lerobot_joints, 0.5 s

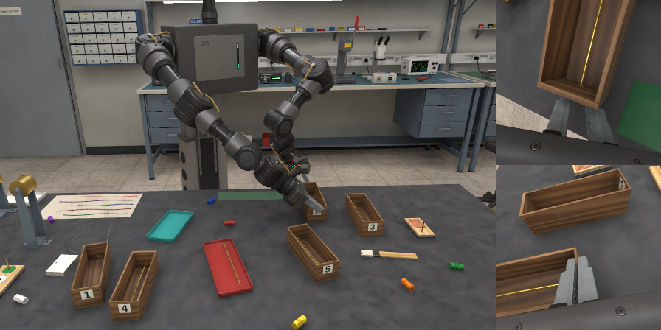R joints 69 1 -122 43 -1 12 -91, 691 58 49, 37 69 -62, 88 -48 0, 3. L joints 78 1 -126 87 -73 -30 -27, 508 148 21, 33 32 -89, -43 -79 -44, 21. Torso joints 830. Base. Camera 1514 -667 635, -81 46 -37, 50 87 -2
{"right_j1.pos": 68.9, "right_j2.pos": 0.6, "right_j3.pos": -122.4, "right_j4.pos": 43.0, "right_j5.pos": -0.6, "right_j6.pos": 12.5, "right_j7.pos": -91.2, "right_grip.pos": 2, "left_j1.pos": 78.2, "left_j2.pos": 1.4, "left_j3.pos": -126.1, "left_j4.pos": 87.4, "left_j5.pos": -73.0, "left_j6.pos": -29.8, "left_j7.pos": -26.9, "left_grip.pos": 19, "t1.pos": 830.4, "forward.pos": 0.0, "left.pos": 0.0, "turn_left.pos": 0.0}

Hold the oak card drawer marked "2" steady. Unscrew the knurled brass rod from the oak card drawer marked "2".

{"right_j1.pos": 68.8, "right_j2.pos": 0.2, "right_j3.pos": -122.5, "right_j4.pos": 42.2, "right_j5.pos": -0.8, "right_j6.pos": 12.9, "right_j7.pos": -91.2, "right_grip.pos": 0, "left_j1.pos": 79.3, "left_j2.pos": 9.5, "left_j3.pos": -122.6, "left_j4.pos": 90.4, "left_j5.pos": -63.9, "left_j6.pos": -26.3, "left_j7.pos": -36.0, "left_grip.pos": 0, "t1.pos": 830.3, "forward.pos": 0.0, "left.pos": 0.0, "turn_left.pos": 0.0}
